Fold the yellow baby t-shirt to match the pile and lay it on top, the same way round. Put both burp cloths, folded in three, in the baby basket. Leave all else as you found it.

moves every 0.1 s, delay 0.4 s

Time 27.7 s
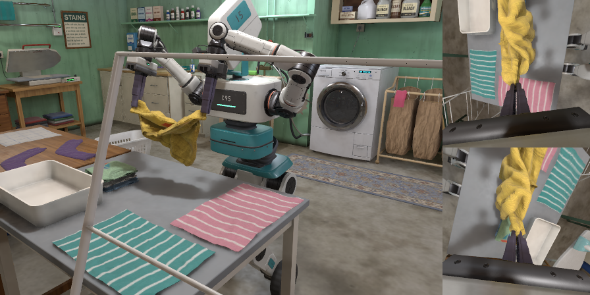C517 R420560585480595475455468417004e422510676 L484560548480595475547532582004e565526547

R501498502499503499500 L499498497499502500500
hold
hold
hold
hold
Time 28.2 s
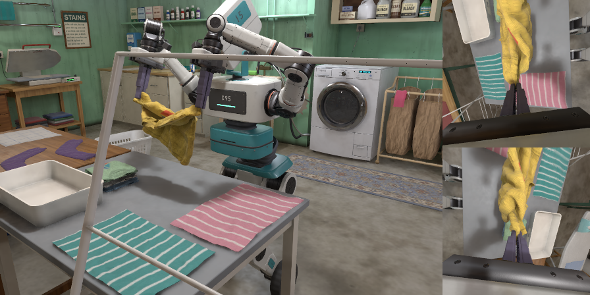C517 R422555590479594474440466427004e424508680 L482555540479594474560533573004e563525548

hold
hold
hold
hold
hold
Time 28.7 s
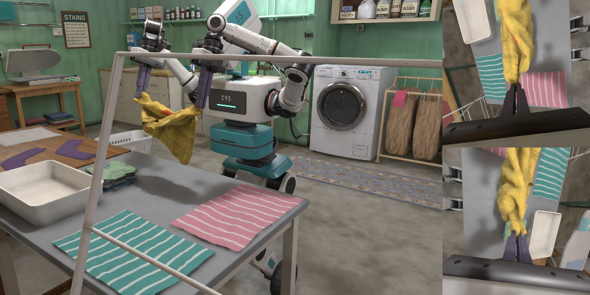C517 R422555590479594474440466428004e424508680 L482555540479594474560534573004e563525548

hold
R499498501 L501498498
R496497503e502498504 L503497497
R493496506 L506496495
R492494507 L509495493e509497502
R493495506 L507495494e509494504
R496497504 L505497496e506495503
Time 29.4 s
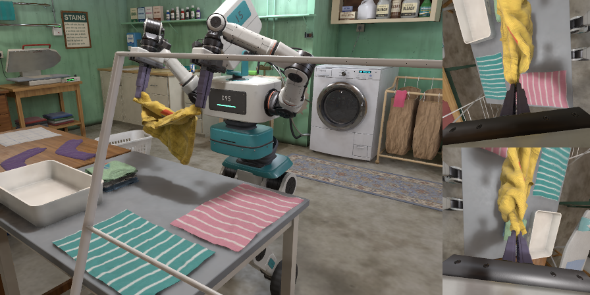C517 R421555591479594474440466428004e424507681 L482555540479594474560534573004e563525548

R497499502 L502498498e503497502
hold
hold
hold
hold
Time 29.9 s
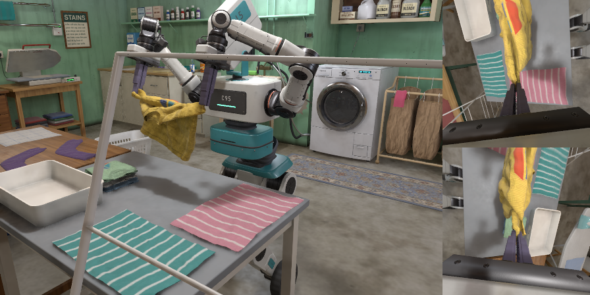C517 R418553593479594474440466428004e423508683 L485553537478594474560534573004e567523549

hold
hold
hold
hold
hold
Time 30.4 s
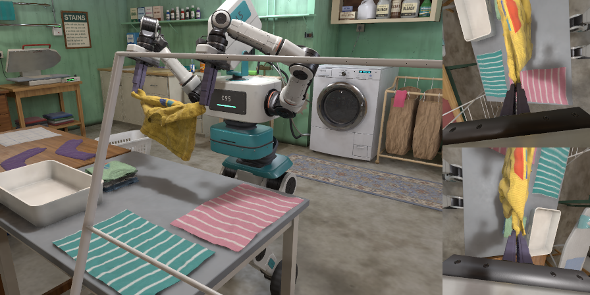C517 R418553593479594474440466428004e423508683 L485553537479594474560534573004e567523550

hold
hold
R503501503 L503502503
R507502507501500500500 L506503506500501499500
R512505512502500499500 L512505512501501499500
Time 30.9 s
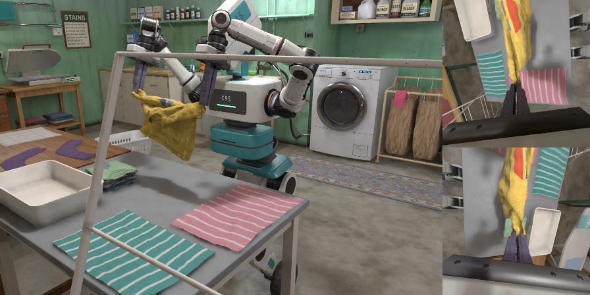C517 R418553593479594474440466428004e423508683 L485553537479594474560534573004e567523550

R517509517502500498500e495504509 L517509517503500498500
R520512521503500497500e491507511 L520513520503500497500
R521515522504501497500e493505511 L521515523503501497500
R522517522504501497500e497503511 L521517522504501497500
R522518521503500497500 L521519521504500497500
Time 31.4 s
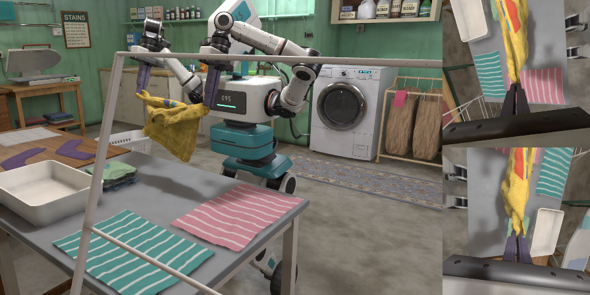C517 R423555598480595476439468427004e422509687 L490555542480595476561532573004e571524549

R520520521503500497500 L521521521504500496500
R520523520504500497500e490510505 L520523520504500496500
R520525519503500498500e489511503 L520525519504500496500
R519527518503500498500e493508505 L519527518504500497500
R515528514503500497500e495506503 L514528514504500497500
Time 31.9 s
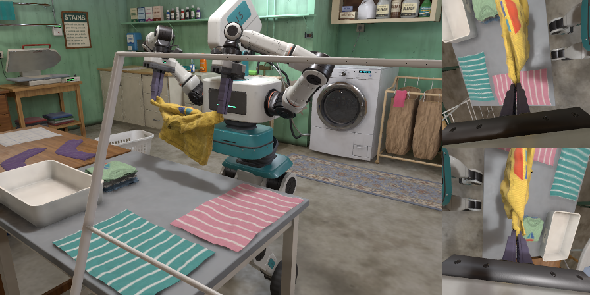C517 R435565611484597481438476426004e419511693 L502565554485597481563524574004e579527548

R508528508e495506501 L508529508503500497500
R500528499498500501500e495505499 L500528499500501500500
R494528492495500504500e495505498 L494528492497501503500
R488528486494500505500e494506495 L489528486495500504500
R484528482494500505500e494506492 L485528482495500505500
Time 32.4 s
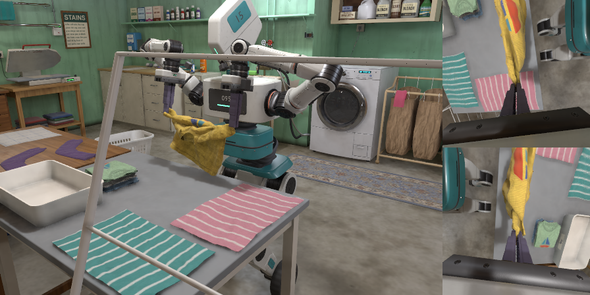C517 R443580619488598486437481425004e415515694 L510581563490599487564516576004e585533546

R483528480494500505500e494506490 L482528480495500505500
R483527480493500505500e495506489 L482527479495500505500
R481526479492500506500 L482525479494500505500
R481525478491500508500 L481524479493500506500
R480523476490501509500 L479523477492500507500
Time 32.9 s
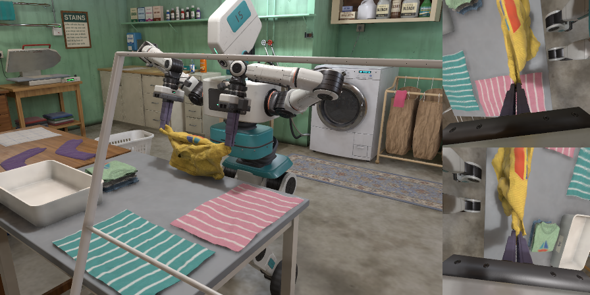C517 R437596611479595476439468427004e412519690 L504597555483597480562526574004e585540543

R479522476490500509500 L479522475492501507500e496511496
R480522478490500508500e489519484 L481522477492501507500e497510497
R483522482490500508500e486526484 L484522482492500507500e497511497
R491523490492500506500e487527485 L491524490495500505500
R499524498496500503500e488526488 L499526498497500503500
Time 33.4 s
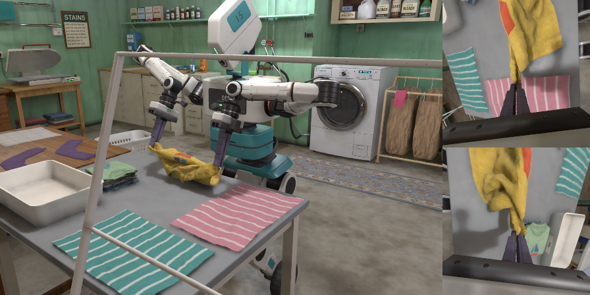C517 R426610598467586461445449434004e410523681 L493610542473591468559542569004e582547540

R504523505e492521491 L505525506499500501500
R508521509500500500500 L509523510501500499500
R508515509 L508516509
R505509507501500499500 L506510506501500499500
R503505504 L503505504
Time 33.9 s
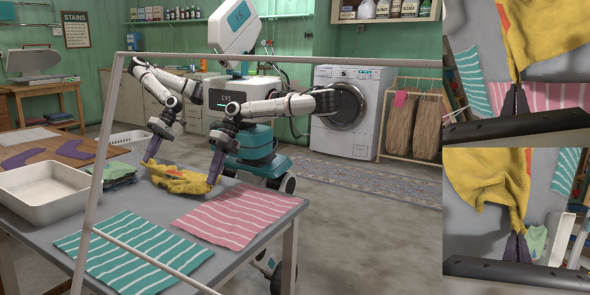C517 R423625595460578452450438440004e403536674 L490625539467586461556551565004e581553538

hold
L500500500
hold
hold
R500499500500500501536 L500500500500500500536
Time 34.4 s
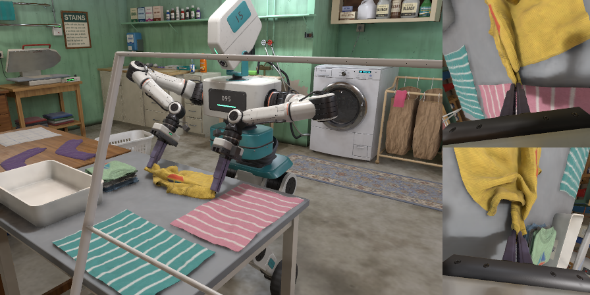C517 R425629597461579453449439439004e402539673 L492629541468587462556550566004e581555538

hold
hold
hold
hold
hold
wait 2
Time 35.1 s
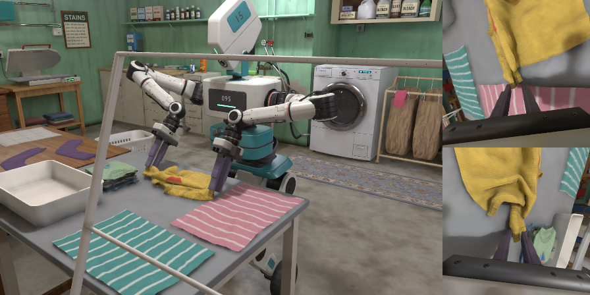C517 R425628597460579453450438439040e403539672 L492629541468587462556550566040e581555538

hold
R500497502 L502496500
R499492505500500499504 L505491500500500500504
R499484508 L509483501
R500478510500500499506 L510478501500500500506
R500477508502500496500 L506476501503500499500
R500479504505499492500e504487524 L502477502507500498500
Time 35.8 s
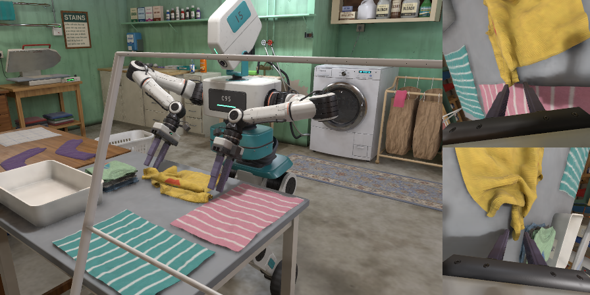C517 R425627598460579453450439439040e402538674 L493627541468587462556550566040e583555538

R501480498507498489500 L495479502510501497500
R502481494508498487500 L489481503512502496500
R501484490508498485500 L482482504513502496500
R501485486508498485503 L477483504513501497503
R502486481509498485500 L470486504513501497500e468490498
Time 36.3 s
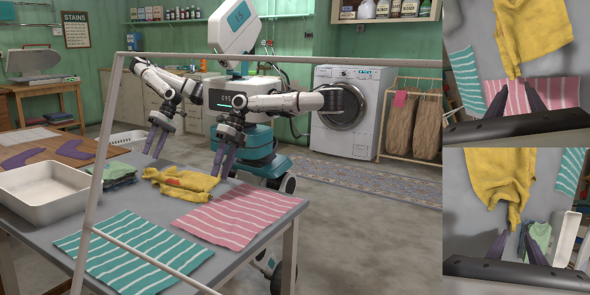C517 R425615601470586458444449435046e404532687 L495615542470591470558542570046e587550540

R502488477509498486504 L465488504512502497504
R501492475507498487500 L462491503511502497500
R500494475506498489500 L464494503510501498500
R500497480504498492500 L472497502507500499500
R500499487502499496500 L483499500503500499500
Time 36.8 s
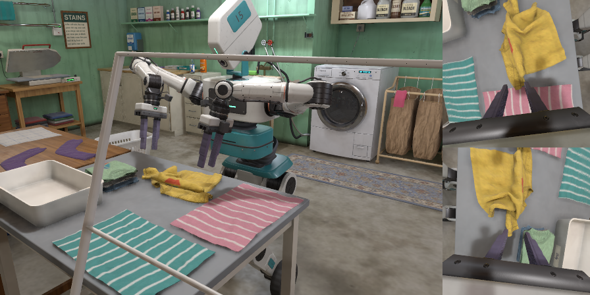C517 R426606592497596473436478426046e404532681 L481606544476597495562520576050e572545539

L492500500501500500500
R500499498
hold
hold
R499502497501501498500 L498502499500500500500
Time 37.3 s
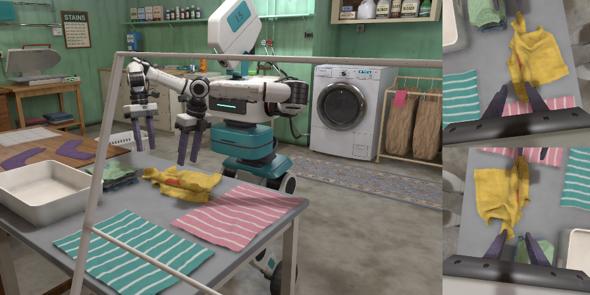C517 R426605583511597480436491423050e405534670 L468604545479598507564508577050e557545539

R499505492501503497496 L496504499501500500497
R500511485502504496500 L493510498502500499500
R501515481504506494491 L491515498503500499500
R502519479505507492500 L489520498503500500500
R503522479505508491496e506515471 L489522498503500500496
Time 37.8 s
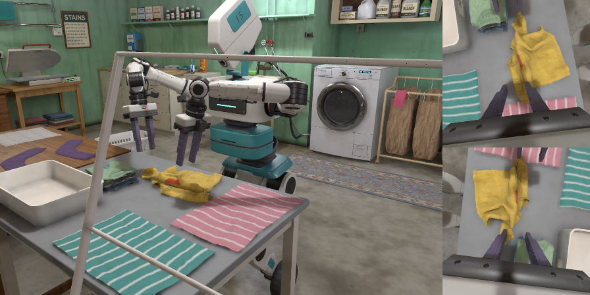C517 R426605581512597481434493425050e405535668 L467605545478597507564508577050e556546539

R504525483506509491500e506516475 L491524499504500499500
R505526488505508492500 L493526501504500499500
R506527492503505494500 L494527502503500500500
R507527496501503497500 L496527502
R507526500 L498526502
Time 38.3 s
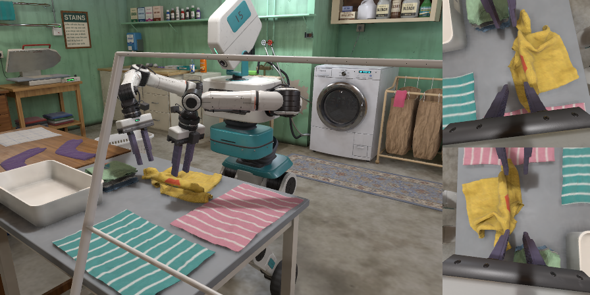C517 R428616571525596488425511435037e408543653 L462616544480597514564502577043e550552539

R506523502 L499523502
R504516502 L499517501e499504500
R503510502 L499511500
R501505501
hold
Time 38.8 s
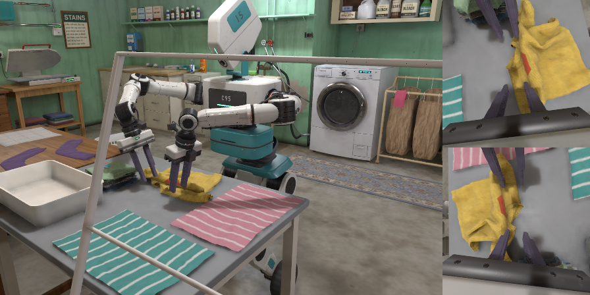C517 R431631569530595490422518440037e408551649 L460631545480597516564500577043e548560538

L501500500
hold
L500500500
hold
hold
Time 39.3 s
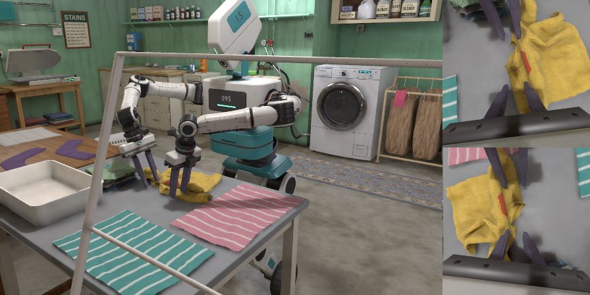C517 R432634569530595490422518439037e408552649 L459634545480597516564500577043e547560538

R500497500
R500494500
R500490500
R499488499501500500496
R498491497
R497497495500499500494
R496503493
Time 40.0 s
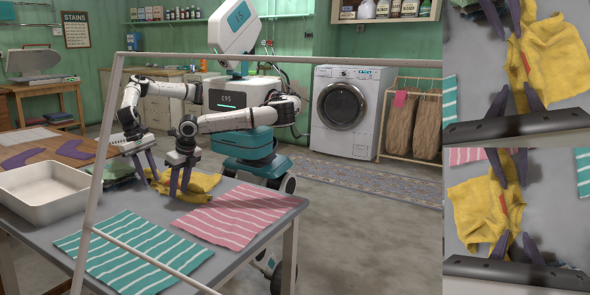C517 R432632570530595490422518439037e408551650 L459634545480597516564500577043e547560538

R497507494
R500509498
R501509502
R502508503
R502505503
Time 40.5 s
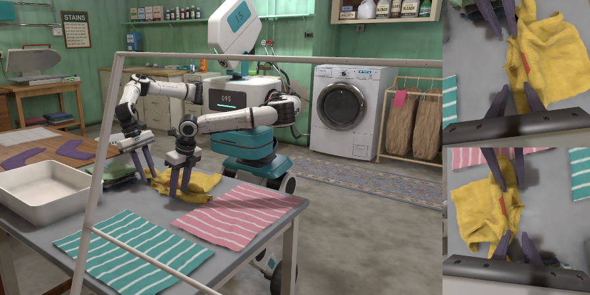C517 R431630567530595490423518439031e409552647 L459634545480597516564500577043e547560538

hold
hold
R500500500
hold
hold
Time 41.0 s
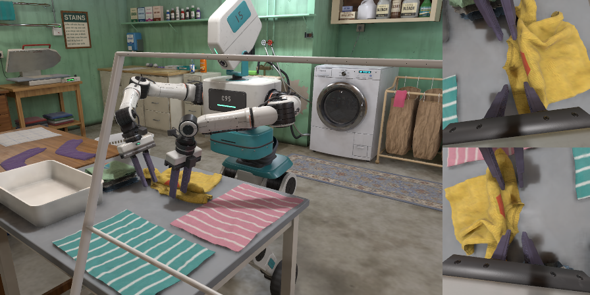C517 R431634568530595490423518439031e408553648 L459634545480597516564500577043e547560538

hold
R500502500 L500501500
R500503500 L500503500
R500503500 L500504500
R500503499 L500503500
R500504499 L500503500
R500503500 L500504500
R500504500 L500504500
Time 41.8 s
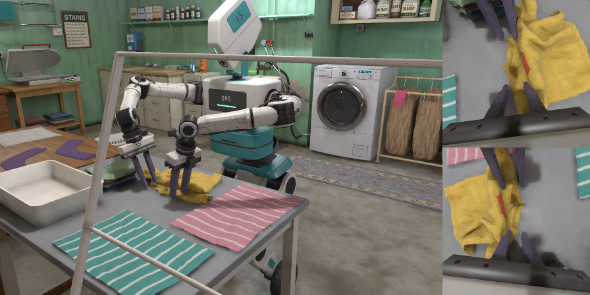C517 R431634568530595490423518439031e408554648 L459635545480597516564500577043e547561538

R500504500500500500490 L500504500500500500485
hold
R500504500501500500500
hold
hold
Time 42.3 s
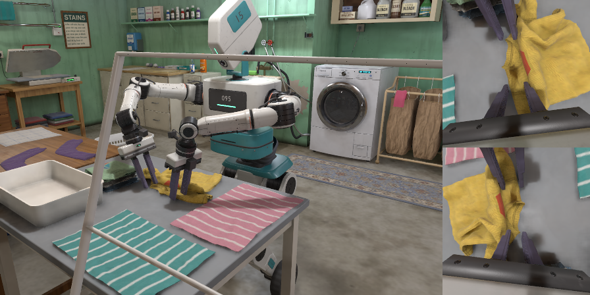C517 R431635568529595490423517439030e408554648 L459636545480597516564500577043e547561538

hold
R502503501500500499490 L500504499500500500490
L500505499500500500490
R502503501501500499497 L500505499499500500495
L500504499
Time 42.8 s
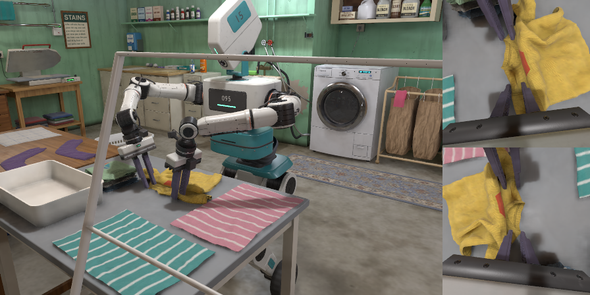C517 R431635568528595490423517439021e408554647 L459636545480597517564500577028e547561538

R501504500501500500504 L500504499500500500500
hold
L500505499
R501505500
hold
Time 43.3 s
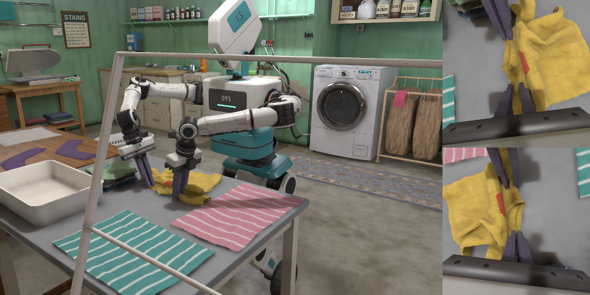C517 R431636568529595490422517439006e408554647 L459636545480597516564500577019e547561538

hold
R500504499500500499495 L500505499500500500493
R500504499500500499495 L500505499500500500493
R499504499500500500495
L500506499
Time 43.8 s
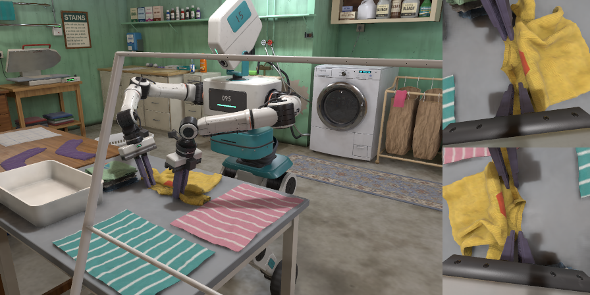C517 R432635568529595491422517439010e409554647 L459636545480597517564500577014e547561538

hold
L500505499
R501504500
hold
R501505500
hold
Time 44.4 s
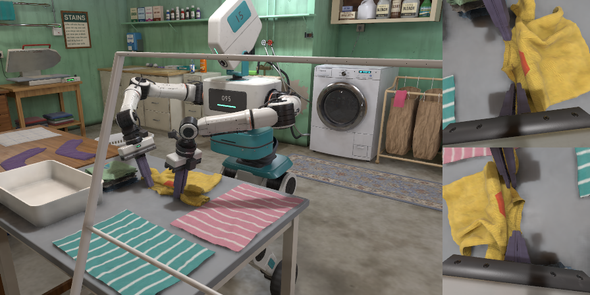C517 R431636568528595490422517439000e409554647 L459636545480597517564500577005e547561538

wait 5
R501504500
hold
hold
R501505500
hold
hold
L500506499
hold
hold
L500505499
hold
hold
R501504500
hold
hold
R501505500
hold
hold
L500506499
hold
hold
L500505499
hold
hold
hold
R501504500
hold
R501505500
hold
hold
L500506499
hold
hold
L500505499
hold
hold
hold
R501504500
hold
hold
hold
R500504498500499500500 L499505497
R499504495499498501500 L498505495
R498504492498497502500 L497504492
R496504488498496503500 L496504489
R495503486497495503500 L495504487
R494503486497495503500 L495504486
R493503486497496504500 L495504486
R494503486497496504500 L495504486
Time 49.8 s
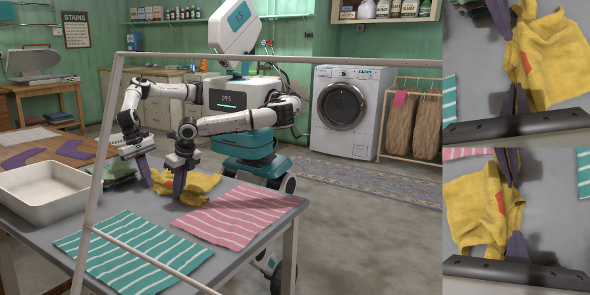C517 R430636566527596490424514437000e410554645 L458636543480597517564500577005e546562538

R494504487497495504500 L495504486
R494504487498495505500 L494504487
R494504486498495505500 L494504487
R494503487497496504500 L495504487
R494503489497496503500 L496504488
